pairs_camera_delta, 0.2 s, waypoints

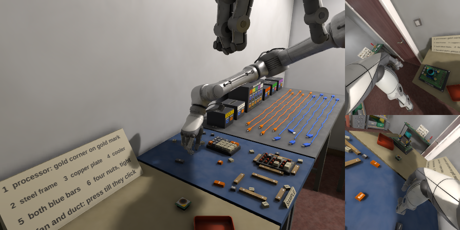R 86 145 970, 4 93 36, -53 32 -78, 11, tips 17 31 122, 18 70 123, 7 47 80, -11 43 71. L 115 -91 278, 4 93 36, 95 -15 28, 104, tips 9 10 133, 25 -112 135, 6 -113 135, -11 -113 131. Base. Camera 542, -4 -93 -36

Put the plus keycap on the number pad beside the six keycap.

R: position x=-42 y=+0 z=+10 rotation rx=+0.5 ry=-2.0 rz=-0.5 grip=+1 thumb thumb_x=+0 thumb_y=+0 thumb_z=+0 index index_x=+0 index_y=-1 index_z=+1 middle middle_x=+0 middle_y=+0 middle_z=+0 ring ring_x=+0 ring_y=+0 ring_z=-1 | L: position x=+1 y=+0 z=+0 rotation rx=+0.1 ry=+0.0 rz=+0.0 | base forward=+0 left=+0 turn_left=+0.1
